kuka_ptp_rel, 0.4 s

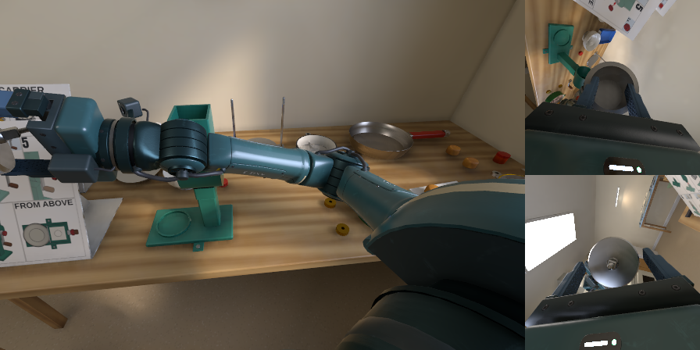R joints 61 33 -58 120 -141 17 100, 453 69 340, 39 90 19, 43 0 -90, 103. L joints 58 52 -23 128 -99 70 -50, 452 133 341, 60 -69 -40, 56 1 83, 47. Torso joints 408. Base. Head -36 39. Camera 99 -50 467, 63 -46 -63, -59 -81 0

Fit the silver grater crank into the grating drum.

R: PTP_REL {A1 19.30, A2 18.95, A3 -16.01, A4 11.33, A5 16.77, A6 -5.66, A7 -4.02}
R: GRIP(61.0)
L: PTP_REL {A1 0.10, A2 -0.03, A3 0.00, A4 -0.12, A5 0.08, A6 0.06, A7 -0.05}
L: GRIP(48.6)
